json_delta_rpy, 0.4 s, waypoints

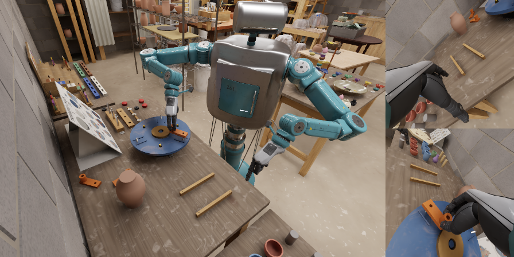R 452 -197 151, 1 3 -100, 93 36 2, 15, tips 16 29 124, 24 59 126, 7 60 125. L 484 218 112, 0 -1 -100, -92 39 0, 72, tips 15 12 123, 16 -106 124, 6 -44 74. Base. Camera 1059 223 706, -70 -37 -61, -48 87 3

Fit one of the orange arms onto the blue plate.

{"right": {"position": {"x": -0.2, "y": -0.5, "z": -8.4}, "rotation": {"roll": 0.0, "pitch": 0.0, "yaw": 0.2}, "grip": 0.01, "thumb": {"thumb_x": 2.0, "thumb_y": 15.6, "thumb_z": -4.8}, "index": {"index_x": -1.6, "index_y": -8.7, "index_z": -3.2}, "middle": {"middle_x": -0.3, "middle_y": -6.2, "middle_z": -2.7}}, "left": {"thumb": {"thumb_x": 0.3, "thumb_y": -0.5, "thumb_z": 0.5}, "index": {"index_x": 0.0, "index_y": 0.8, "index_z": 0.3}, "middle": {"middle_x": 0.3, "middle_y": 0.1, "middle_z": 0.5}}}
